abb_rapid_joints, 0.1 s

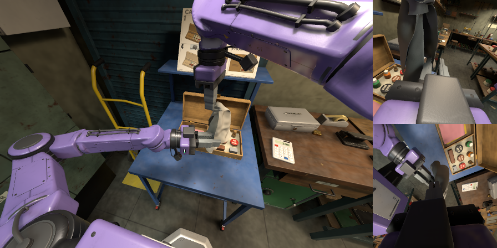R joints 150 -10 49 58 23 -124 13, 458 38 1187, -3 -10 -99, 97 -24 0, 3. L joints 86 66 89 135 -3 -6 -88, 420 -1 1074, 27 -96 -3, -96 -27 0, 18. Torso joints 691. Base. Camera 129 23 1411, 69 20 -69, 27 -96 0
T_ROB_R: MoveAbsJ [149.6,-9.7,49.4,57.9,23.4,-124.1,13.4], vmax, fine, tool0;
T_ROB_R: g_MoveTo 2.6;
T_ROB_L: MoveAbsJ [85.8,66.2,89.4,134.8,-2.6,-6.4,-88.5], vmax, fine, tool0;
T_ROB_L: g_MoveTo 18.2;
Set_torso [691.1];
Set_base [0.0,0.0,0.0];

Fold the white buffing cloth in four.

T_ROB_R: g_MoveTo 1.0;
T_ROB_L: MoveAbsJ [85.9,65.5,89.3,134.4,-2.8,-6.1,-88.5], vmax, fine, tool0;
Set_base [0.1,0.0,0.0];
